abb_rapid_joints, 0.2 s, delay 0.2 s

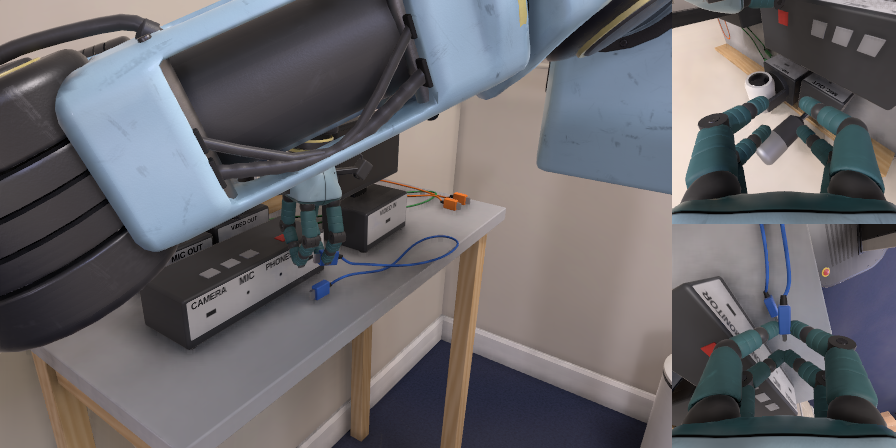R joints 69 12 -91 87 73 -80 -81, 418 37 80, -5 8 -100, -92 39 7, 5, tips 19 -10 130, 19 11 131, -19 5 130, -19 -5 130. L joints 47 59 -56 108 86 -44 -46, 536 136 196, 41 -64 -64, 1 71 -71, 31, tips 19 23 131, 19 -23 131, -19 -23 131, -19 23 131. Torso joints 752. Base. Camera -16 545 417, 56 -73 -40, -79 -61 0
T_ROB_R: MoveAbsJ [69.3,12.2,-90.9,86.8,73.5,-80.1,-81.3], vmax, fine, tool0;
T_ROB_R: g_MoveTo 5.4;
T_ROB_R: Set_thumb [18.6,-10.3,129.7];
T_ROB_R: Set_index [18.6,11.3,130.8];
T_ROB_R: Set_middle [-18.6,5.2,129.8];
T_ROB_R: Set_ring [-18.6,-4.6,129.6];
T_ROB_L: MoveAbsJ [46.7,59.3,-56.2,107.7,86.2,-43.8,-45.9], vmax, fine, tool0;
T_ROB_L: g_MoveTo 30.7;
T_ROB_L: Set_thumb [18.6,23.4,131.0];
T_ROB_L: Set_index [18.6,-23.4,131.2];
T_ROB_L: Set_middle [-18.6,-23.1,131.2];
T_ROB_L: Set_ring [-18.6,23.0,131.2];
Set_torso [752.4];
Set_base [0.0,0.0,0.0];

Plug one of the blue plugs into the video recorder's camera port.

T_ROB_R: MoveAbsJ [66.3,21.1,-78.9,84.7,83.5,-73.4,-70.2], vmax, fine, tool0;
T_ROB_R: g_MoveTo 0.0;
T_ROB_R: Set_thumb [18.6,14.2,115.2];
T_ROB_R: Set_index [18.6,-27.7,101.8];
T_ROB_R: Set_middle [-18.6,-29.8,101.7];
T_ROB_R: Set_ring [-18.6,29.4,101.5];
T_ROB_L: MoveAbsJ [46.4,59.3,-56.4,107.5,86.1,-43.5,-46.2], vmax, fine, tool0;
T_ROB_L: g_MoveTo 31.0;
T_ROB_L: Set_thumb [18.6,22.9,131.1];
T_ROB_L: Set_index [18.6,-23.2,131.3];
T_ROB_L: Set_middle [-18.6,-23.4,131.3];
T_ROB_L: Set_ring [-18.6,23.4,131.3];
Set_torso [755.7];
Set_base [0.1,0.2,0.0];
